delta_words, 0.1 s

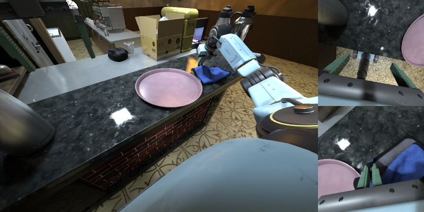R 270 296 700, -5 86 51, 100 0 10, 8. L -221 99 253, 0 100 0, 82 0 57, 110. Camera 1397, 0 71 70, 100 0 0

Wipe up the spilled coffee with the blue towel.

R left 28 up 1 near 29 tipaway 0 close 2 L right 0
